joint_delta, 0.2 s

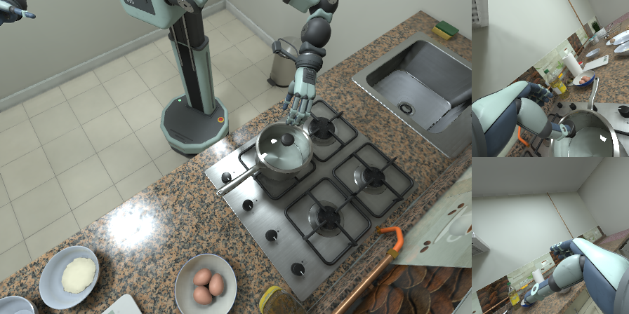R joints 136 45 16 122 -60 8 -10, 486 -77 357, 2 100 4, 92 -3 38, 81, tips 13 -10 103, 18 89 104, 3 90 105, -11 90 102. L joints 157 42 -92 77 -77 2 -6, 337 680 265, 46 -5 -89, -80 -45 -39, 60, tips 13 -3 104, 18 -76 106, 3 -76 105, -10 -76 102. Torso joints 789. Camera 712 717 755, -37 -18 -91, -48 88 2

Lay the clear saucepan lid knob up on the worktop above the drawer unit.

R499500500499500500500500 L475508524476517482428501t500500500i500500500m500500500r500500500
